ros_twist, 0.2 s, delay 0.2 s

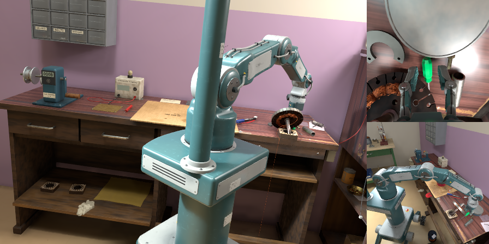R 22 -687 29, 1 0 -100, -69 -72 -1, 30. Base. Camera -470 740 435, 60 -74 -31, -76 -65 9

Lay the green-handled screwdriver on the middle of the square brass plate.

twist: {linear: {x: 0.001, y: 0.003, z: -0.024}, angular: {x: 0.00, y: 0.00, z: 0.00}}
gripper: {position: 0.030}
cmd_vel: {linear: {x: 0.000, y: 0.000}, angular: {z: 0.00}}
